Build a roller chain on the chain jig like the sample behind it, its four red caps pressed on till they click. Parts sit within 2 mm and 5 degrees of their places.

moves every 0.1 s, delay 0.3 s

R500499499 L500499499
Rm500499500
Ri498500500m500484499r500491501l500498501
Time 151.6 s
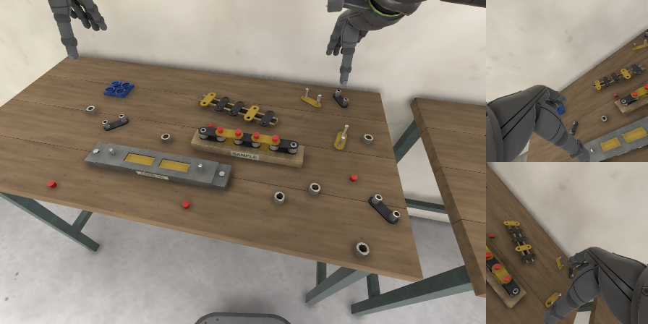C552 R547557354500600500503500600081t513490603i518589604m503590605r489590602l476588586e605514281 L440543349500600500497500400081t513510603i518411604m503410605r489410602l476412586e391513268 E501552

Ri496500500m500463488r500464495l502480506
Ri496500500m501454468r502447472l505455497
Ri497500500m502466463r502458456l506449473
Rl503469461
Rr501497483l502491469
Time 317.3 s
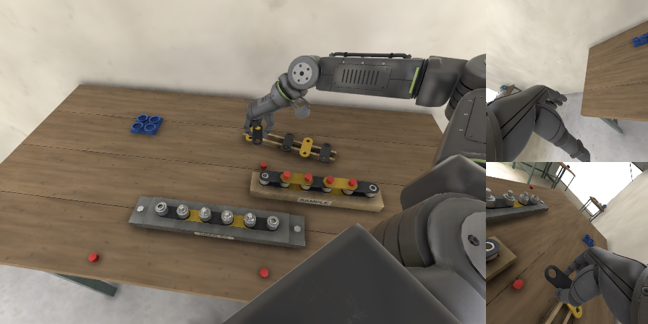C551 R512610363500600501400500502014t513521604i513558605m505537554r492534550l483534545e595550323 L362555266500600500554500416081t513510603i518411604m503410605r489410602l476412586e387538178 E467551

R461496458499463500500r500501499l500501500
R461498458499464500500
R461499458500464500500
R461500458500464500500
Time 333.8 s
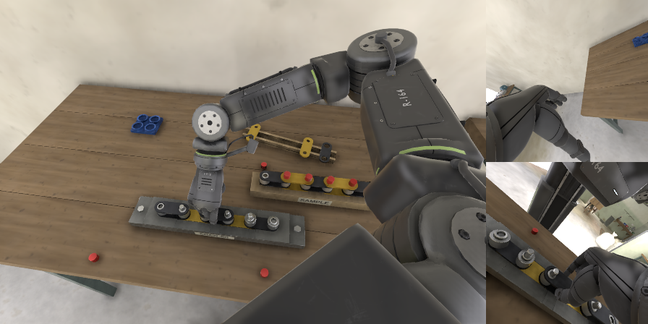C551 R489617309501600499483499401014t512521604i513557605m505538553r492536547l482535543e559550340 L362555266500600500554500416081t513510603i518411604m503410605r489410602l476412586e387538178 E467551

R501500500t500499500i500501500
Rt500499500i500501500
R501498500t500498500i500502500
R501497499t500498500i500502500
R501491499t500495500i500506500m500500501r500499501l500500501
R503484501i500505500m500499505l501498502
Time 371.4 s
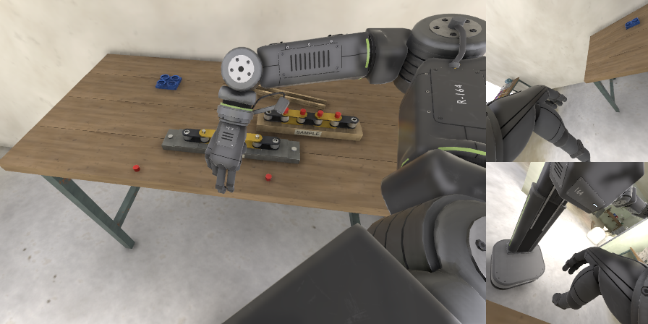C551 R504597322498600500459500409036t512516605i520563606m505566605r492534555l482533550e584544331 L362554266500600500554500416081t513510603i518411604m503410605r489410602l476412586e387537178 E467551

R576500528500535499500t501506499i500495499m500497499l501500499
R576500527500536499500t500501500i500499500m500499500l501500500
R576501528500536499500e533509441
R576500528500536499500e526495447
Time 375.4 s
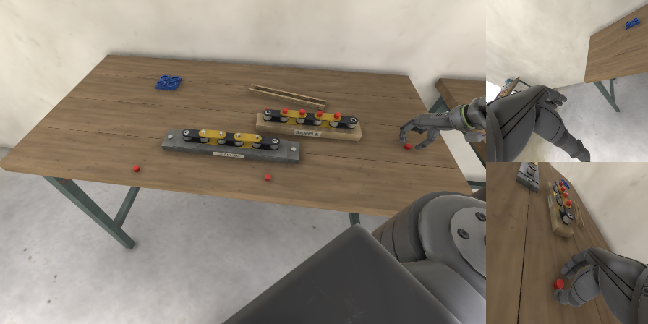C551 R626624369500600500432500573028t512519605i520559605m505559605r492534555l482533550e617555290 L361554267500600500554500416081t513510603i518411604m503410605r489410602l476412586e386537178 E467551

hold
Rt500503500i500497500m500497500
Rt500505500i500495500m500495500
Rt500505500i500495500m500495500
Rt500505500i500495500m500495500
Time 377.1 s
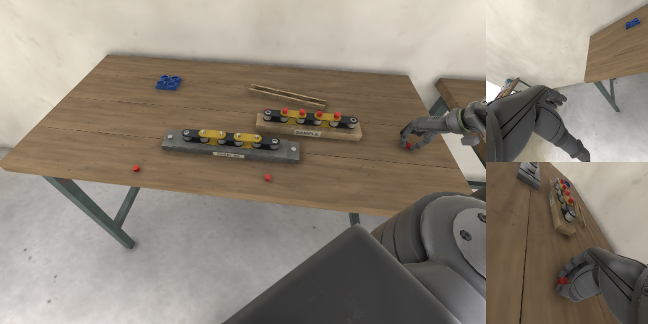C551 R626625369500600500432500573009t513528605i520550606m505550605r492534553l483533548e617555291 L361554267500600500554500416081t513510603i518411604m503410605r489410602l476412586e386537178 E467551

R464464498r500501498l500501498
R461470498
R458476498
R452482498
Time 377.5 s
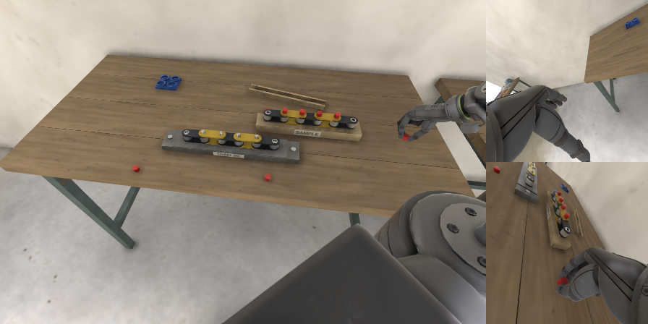C551 R616613368500600500432500573009t513528605i520549606m505549605r492534550l482533545e619550284 L361554267500600500554500416081t513510603i518411604m503410605r489410602l476412586e386537178 E467551

R446486498
R439490498
R433494497
R427497497
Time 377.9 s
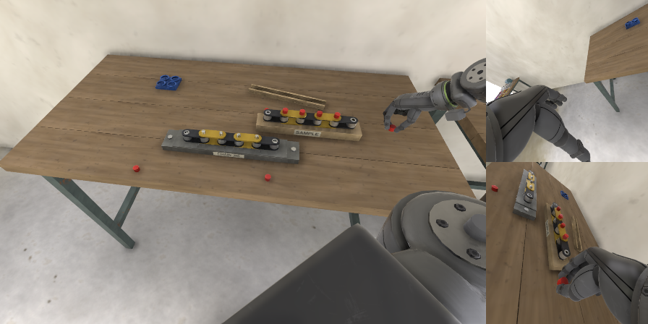C551 R600606368501600500432501573009t513528605i520549606m505549605r492534549l482534544e620545281 L361554267500600500554500416081t513510603i518411604m503410605r489410602l476412586e386537178 E467551

R424498497
R422499497
R422499497
R423499497
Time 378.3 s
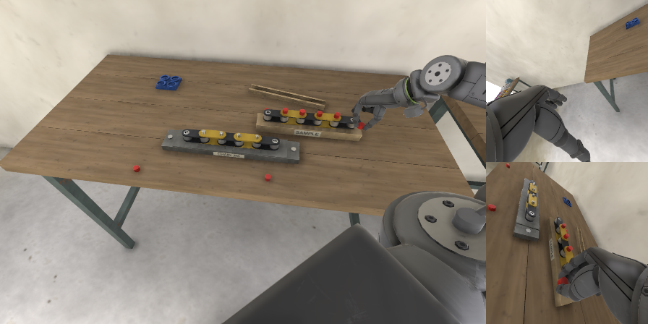C551 R576605368501600500432501573009t513528605i520549606m505549605r492534549l482534544e618542285 L361554267500600500554500416081t513510603i518411604m503410605r489410602l476412586e387537178 E467551

R423499497
R423500497
R423502497
R427504498501500501500
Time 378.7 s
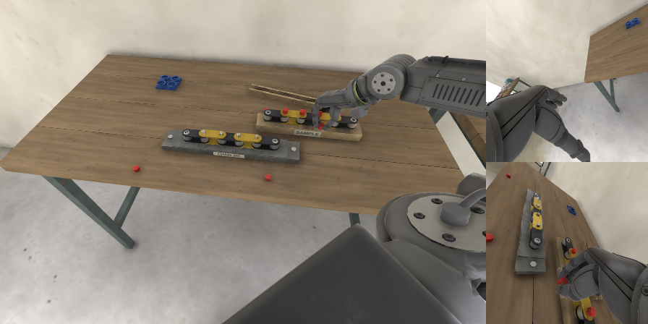C551 R549605367501600499432501573009t513528605i520549606m505549605r492534549l482534544e614543297 L361554267500600500554500416081t513510603i518411604m503410605r489410602l476412586e387537178 E467551

R433505498t500509497r500501499l500501499
R447506498
R462507498
R479507498
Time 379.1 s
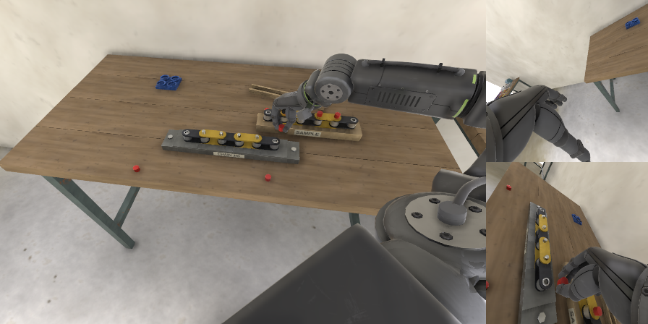C551 R526606366500600500432501573009t513528605i520549606m505549605r492534549l482534544e607550309 L362554266500600500554500416081t513510603i518411604m503410605r489410602l476412586e387537178 E467551

R490507498
hold
hold
hold
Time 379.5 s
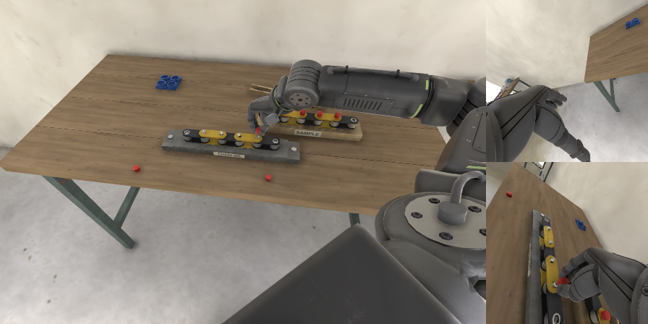C551 R513609366500600500432500573009t512528605i520549606m505550605r492535548l482535543e598557319 L362554266500600500554500416081t513510603i518411604m503410605r489410602l476412586e387537177 E467551

R501500500
hold
hold
hold
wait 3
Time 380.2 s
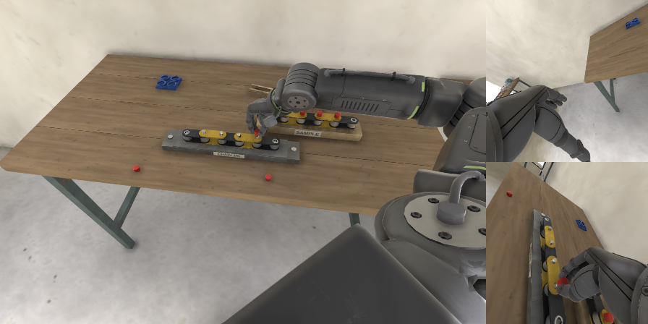C551 R513609366500600500432500573009t512528605i520549606m505550605r492535548l482535543e598557320 L362554266500600500554500416081t513510603i518411604m503410605r489410602l476412586e387537177 E467551

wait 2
R501502499499500503500
R502503499498500506500
R502506499498500506500
R502506500
R501507500
R500507500
R500506499
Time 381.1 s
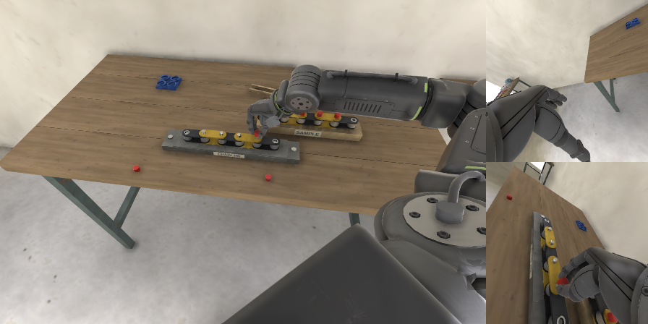C551 R513611366495600498432497573009t512528605i520549606m505550605r492535548l482535543e599557318 L362554266500600500554500416081t513510603i518411604m503410605r489410602l476412586e387537177 E467551

hold
hold
Rt502509498i499495498m500496499
hold
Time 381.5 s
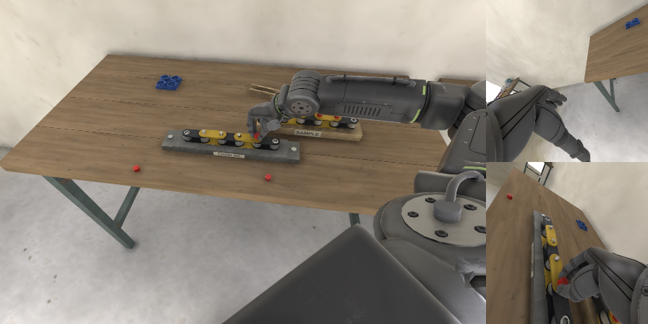C551 R513613366494600498432497573009t512528605i520549606m505549605r492535548l482535543e599557319 L362554266500600500554500416081t513510603i518411604m503410605r489410602l476412586e387537177 E467551

Rt501507498i499496499m500497499
Rt500502500i500499500m500499500
R501501499t500499500i500501500m500501500
Rt500499500i500501500m500501500
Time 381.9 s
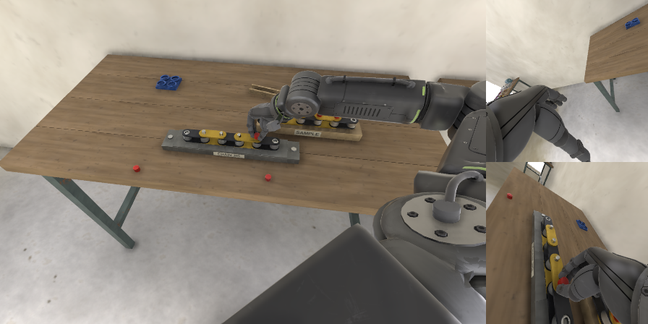C551 R513613366494600498432497573009t513528605i520549606m505550606r492535548l482535543e599557319 L362554266500600500554500416081t513510603i518411604m503410605r489410602l476412586e387537178 E467551

R501500499t500498500i500502500m500502500
Rt500498500i500503500m500503500
R501497499t500495500i500507500m500507500r500500501l500500501
R501491499t500494499i500509499m500510499l500498502
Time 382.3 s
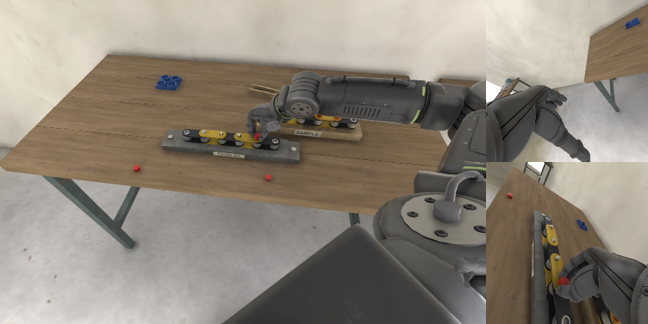C551 R513613366494600498432497573012t512526605i520550606m505551606r492535548l482535543e599557319 L362554266500600500554500416081t513510603i518411604m503410605r489410602l476412586e387537178 E467551

R501485497500499500500i500506499m500507499r500499505l501498503
R503481487500492499500m500502500l501498503
R506482475500483499500
R509487466501474498500r500500502
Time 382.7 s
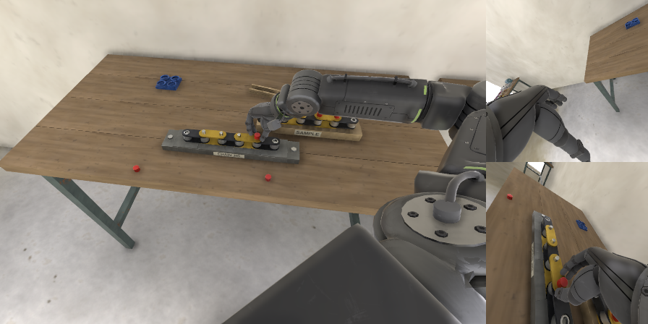C551 R513611366494600498431497573027t512520604i520559605m505560605r492535550l482533545e600557318 L362554266500600500554500416081t513510603i518411604m503410605r489410602l476412586e387537177 E467551

R511493461501468498500l500500501
R511501461501465498500r500500502l500500501
R510509462501464499500l500500501
R508519467501464499500l500500501
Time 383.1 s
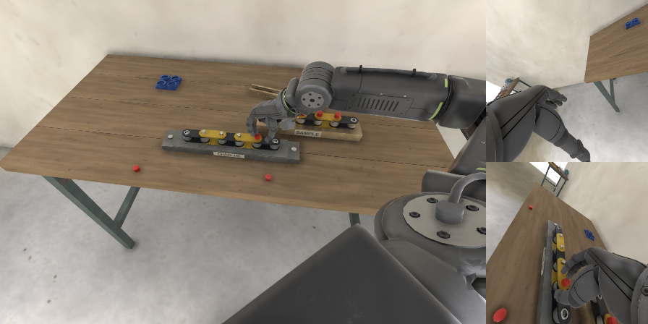C551 R516606356497600498415498553028t512519604i520559605m505559605r492534554l483532548e604553313 L362554266500600500554500416081t513510603i518411604m503410605r489410602l476412586e387537177 E467551

R507526472502465499500l500500501
R506529479501471499500
R505527485501480499500
R503521490500489500500l500501501
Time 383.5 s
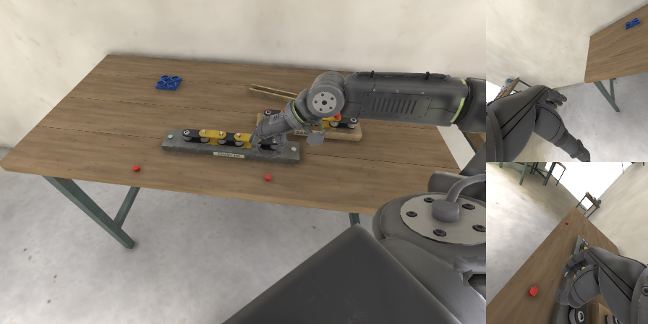C551 R519612344499600499401499514028t512519604i520559605m505559605r492534555l482532549e606551311 L362554266500600500554500416081t513510603i518411604m503410605r489410602l476412586e387537178 E467551

R502513495500495500500
R501507498
hold
hold
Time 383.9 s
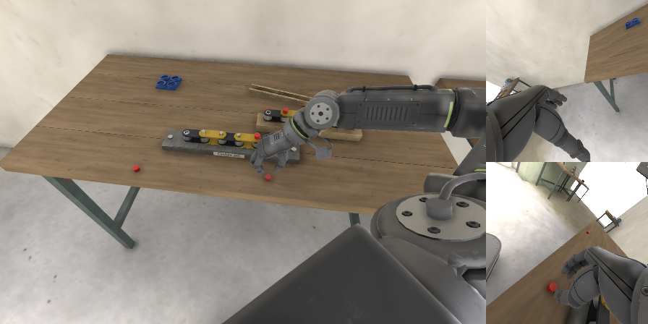C551 R520619340500600500400500495028t512519604i520559605m505559605r492534555l482533550e606553312 L362554266500600500554500416081t513510603i518411604m503410605r489410602l476412586e387537177 E467551

hold
R500499499
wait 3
R501507499
R501515499
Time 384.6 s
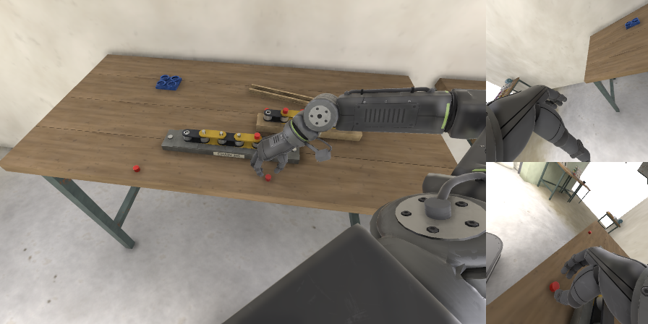C551 R520620340500600500400500495028t512519604i520559605m505559605r492534555l482533550e605553312 L362554266500600500554500416081t513510603i518411604m503410605r489410602l476412586e387537177 E467551

R501518499
R501515499501500500500
R501509499
hold
hold
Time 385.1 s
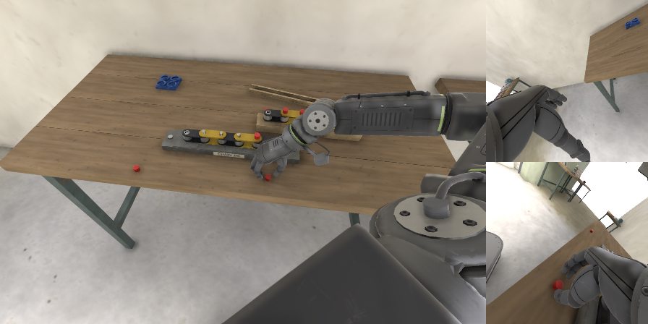C551 R520625340500600500400500495028t512519604i520559605m505559605r492534555l482533550e605555313 L362554266500600500554500416081t513510603i518411604m503410605r489410602l476412586e387537177 E467551

hold
Rt500502500i500498500m500497500
Rt500504500i500496500m500495500
Rm500495500
Rt500503500i500496500m500495500
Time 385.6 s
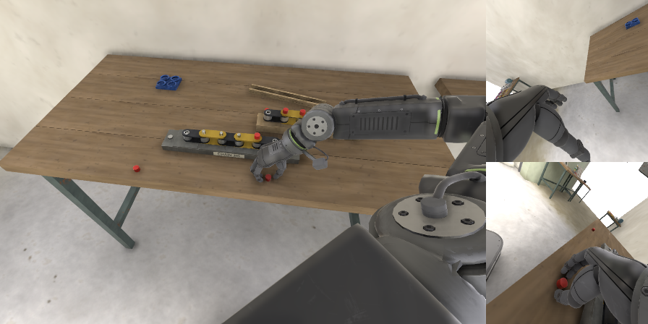C551 R520626340500600500400500495027t512519604i520559605m505559605r492534555l482533550e604555313 L362554266500600500554500416081t513510603i518411604m503410605r489410602l476412586e387537178 E467551

Rt500503500i500496500m500495500
Rt500503500i500496500m500495500
Rt500503500i500496500m500495500
Rt500503500i500496500m500495500
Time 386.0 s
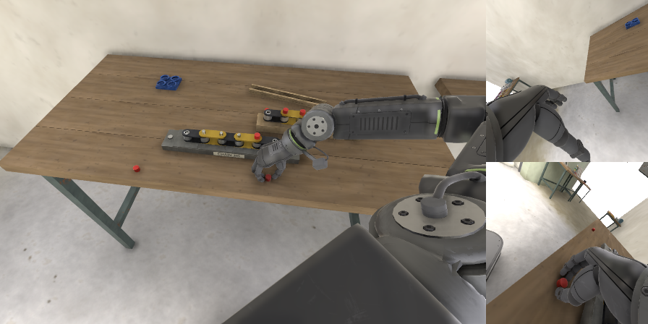C551 R520626340500600500400500495018t512523604i520554605m505553605r492534555l482533550e604555313 L362554266500600500554500416081t513510603i518411604m503410605r489410602l476412586e387537177 E467551

Rt500499500i500496500m500500499
Ri500496500
Ri500495500m500501499
Ri499495500
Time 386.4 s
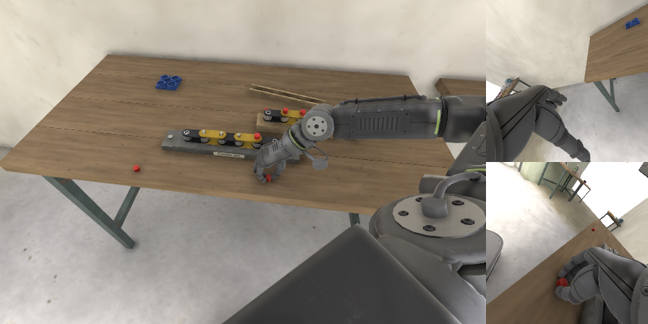C551 R520626340500600500400500495012t513525604i520549605m505549606r492534555l482533550e604555313 L362554266500600500554500416081t513510603i518411604m503410605r489410602l476412586e387537178 E467551

Rt501505499i499499499m500498500
Rt501507499r500500498l500500498
R501499500
R500492501i499498499m500498499r500500497
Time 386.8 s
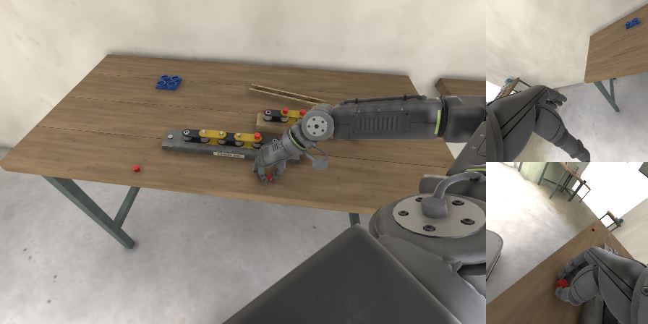C551 R520626340500600500400500495012t512523604i520546606m505550605r492534555l482533550e604555313 L362554266500600500554500416081t513510603i518411604m503410605r489410602l476412586e387537178 E467551

R498482503t500504499i499497499l500500498
R494467508t500505499i499496499m500497499r499500498
R490457514l500501498
R486456518i500497499r500501499
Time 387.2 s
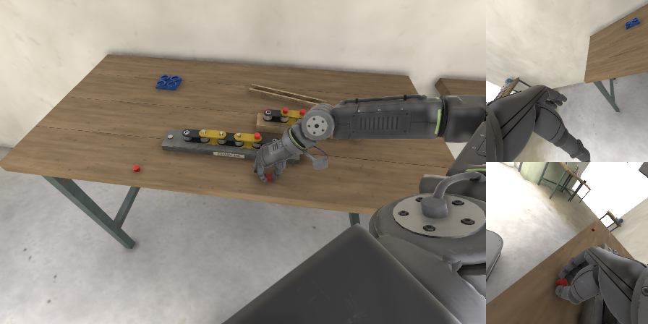C551 R520625340500600500400500495011t513525604i520548605m505549605r492534553l482533548e605555313 L362554266500600500554500416081t513510603i518411604m503410605r489410602l476412586e387537177 E467551

R484462522r500501499
R480472526
R477481532
R472491538
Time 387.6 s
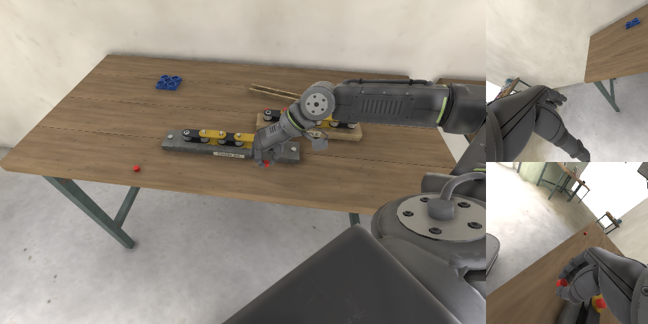C551 R516612346500600501400500495010t512525604i520547605m505549605r492535551l482534546e603555315 L362554266500600500554500416081t513510603i518411604m503410605r489410602l476412586e387537178 E467551

R469498543t501507498m500497498r500500499l501500499
R472504538i499497499
R478507529t501508498r500500498l500500499
R487508517t501507498l500500499
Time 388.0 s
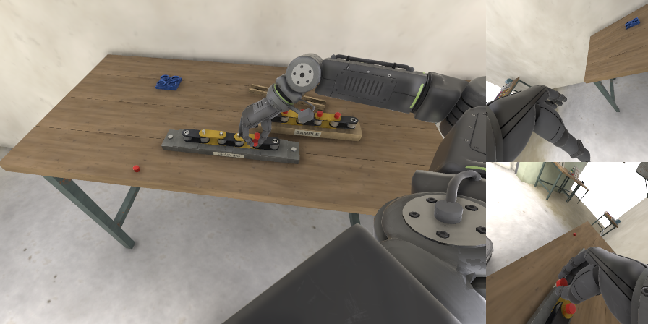C551 R508606357500600500400500495010t512525604i520547605m505549605r492535550l482534546e592560324 L362554266500600500554500416081t513510603i518411604m503410605r489410602l476412586e387537177 E467551

R494507508m499496499r500501499
R499505502
Rt500504499i500498499m500497499
Rr500500501
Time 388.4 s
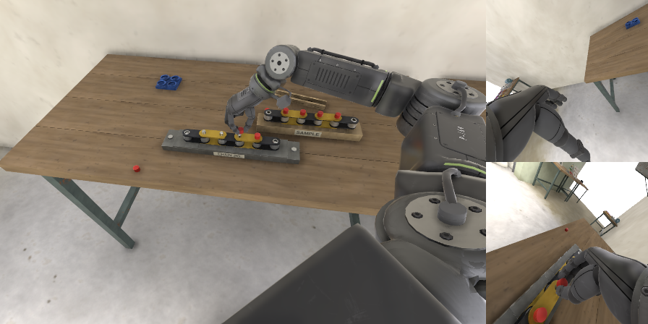C551 R501608366500600500400500495010t512526604i520547605m506549605r492535549l482534545e585564328 L362554266500600500554500416081t513510603i518411604m503410605r489410602l476412586e387537177 E467551

Rl500500501
Rt500505499
hold
hold
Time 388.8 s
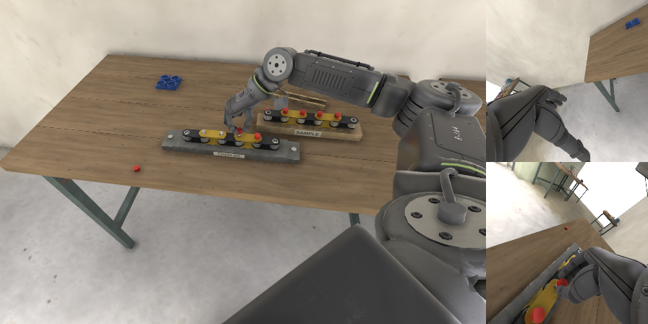C551 R500609367500600500400500495010t512525604i520547605m505548605r492536549l482534544e585564329 L362554266500600500554500416081t513510603i518411604m503410605r489410602l476412586e387537177 E467551

hold
hold
R500501500503500500500
R499503500505500499500e501497500
R499506499505500499500
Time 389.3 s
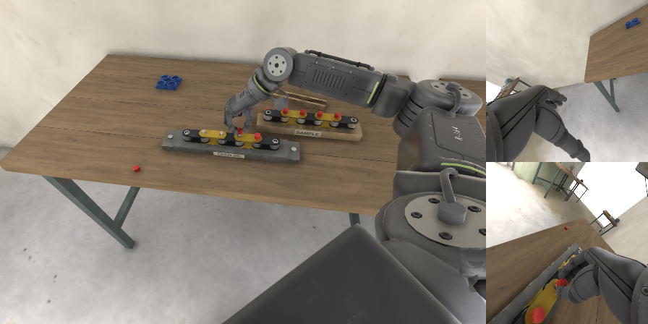C551 R500609367500600500400500495010t512525604i520547605m505548605r492535550l482534545e585564329 L362554266500600500554500416081t513510603i518411604m503410605r489410602l476412586e387537177 E467551

R500507499
R500508499
R501508499
hold
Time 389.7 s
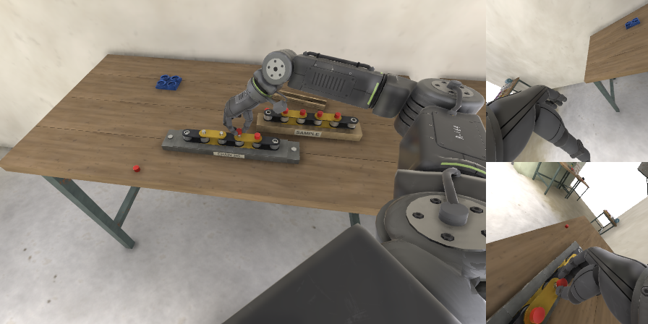C551 R500611367501600505400501495010t512525604i520547605m505548605r492535550l482534545e585564329 L362554266500600500554500416081t513510603i518411604m503410605r489410602l476412586e387537177 E467551

hold
hold
R501501500t501504499i499499500m500498499
Rt500501500i500499500m500499500
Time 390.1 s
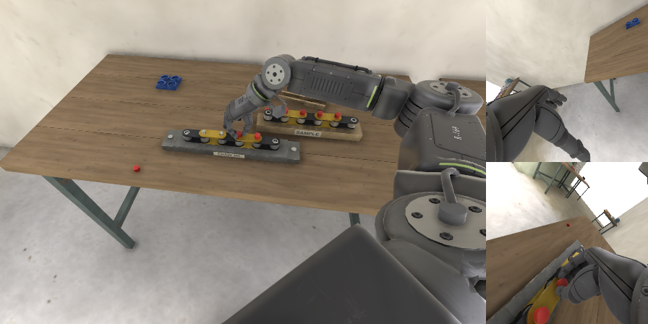C551 R500613367501600506400501495010t512525604i520547605m505548605r492535550l482534545e585564329 L362554266500600500554500416081t513510603i518411604m503410605r489410602l476412586e387537177 E467551

Rt500499500i500501500m500501500
Rt500498500
R500499499t500498500i500502500m500502500
R500496499t500498500i500503500m500503500
R501489500t500495500i500508500m500508500r500500501l500500501
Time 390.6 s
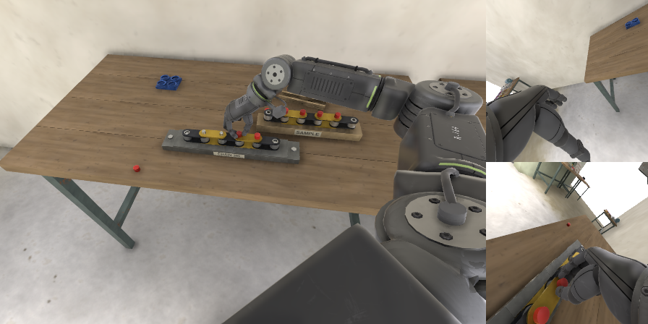C551 R500613367501600505400501495013t512524604i520548605m506549605r492535550l482534545e585564329 L362554266500600500554500416081t513510603i518411604m503410605r489410602l476412586e387537177 E467551

R502483502i500509500m500508500r500498503
R506478508500502500500t500498500l500500501
R510477516500504500500r500499504l500500501
R518481530499509501500l500500501
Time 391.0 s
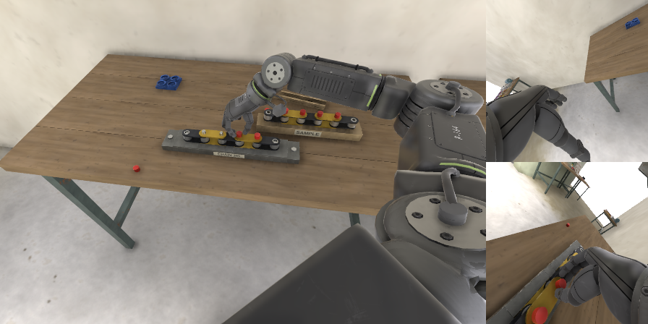C551 R500611368501600506400501495021t512520605i520553605m506555605r492535550l482534546e585564329 L362554266500600500554500416081t513510603i518411604m503410605r489410602l476412586e387537177 E467551

R524486543499514501500r500500502l500500501
R531493555498518501500i499501500r500500501l501499503
R534497561498520500500r500500501
R534501560498520500500
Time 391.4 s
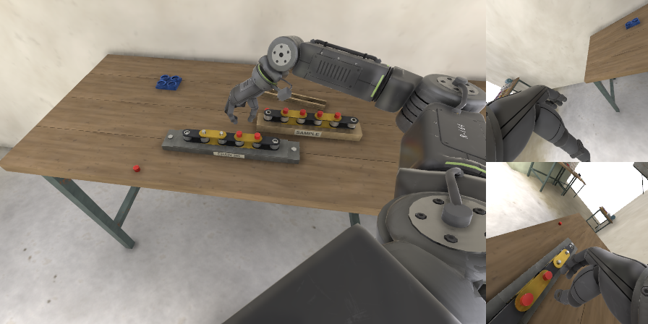C551 R505604377501600505400501504027t512519604i520558605m506559605r492534555l481534547e585562329 L362554266500600500554500416081t513510603i518411604m503410605r489410602l476412586e387537177 E467551

R532506555499519500500e483500509
R526511545499516501500
R521516536500514501500
R516523527500512500500
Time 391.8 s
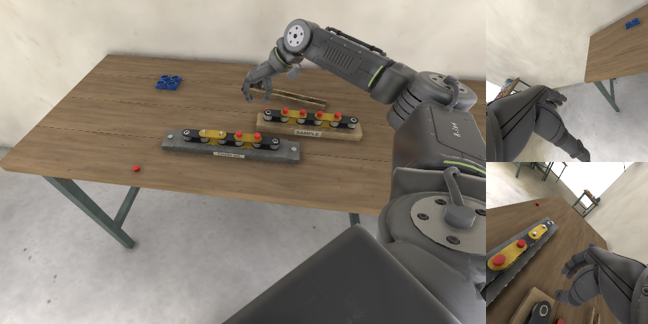C551 R515603395501600501403501524027t512519605i519559605m506559605r492534556l482533550e582562331 L362554266500600500554500416081t513510603i518411604m503410605r489410602l476412586e387537177 E467551

R512529520500511500500
R508531513500508500500
R506529508501506500500
R503522504
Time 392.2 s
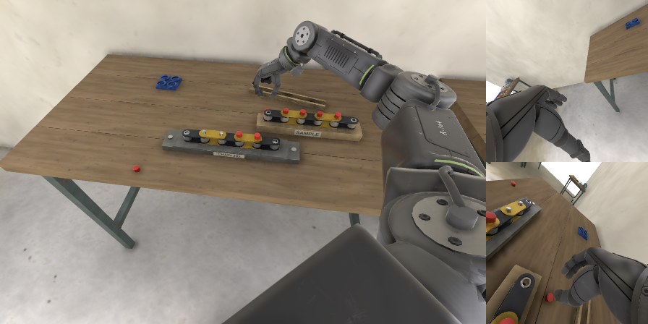C551 R522610407500600500408500539027t512519605i519559605m506559605r492534556l482533550e576564333 L362554266500600500554500416081t513510603i518411604m503410605r489410602l476412586e387537177 E467551

R502514502
R501507500
hold
hold
